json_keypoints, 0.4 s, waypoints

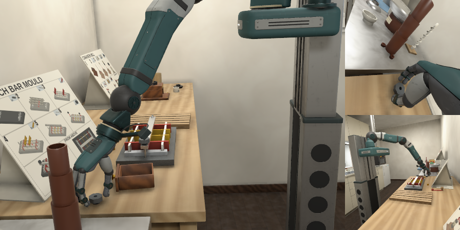R 498 528 20, 0 0 -100, 65 76 0, 40, tips 15 19 124, 24 74 125, 6 75 125. Base. Camera 183 1248 412, 16 -95 -26, -99 -15 -5
{"arm": {"points": [497.9, 528.1, 139.6, 478.5, 505.7, 19.5, 517.9, 551.2, 19.7], "thumb": [15.1, 19.0, 124.2], "index": [24.1, 73.9, 125.2], "middle": [6.2, 74.6, 124.9]}, "base": [0.0, 0.0, 0.000]}

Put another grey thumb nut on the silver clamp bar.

{"arm": {"points": [497.6, 528.5, 138.5, 481.0, 508.9, 18.5, 514.9, 547.8, 18.5], "thumb": [15.1, 24.0, 124.2], "index": [24.1, 68.9, 125.2], "middle": [6.2, 70.6, 124.9]}, "base": [0.1, 0.0, 0.000]}
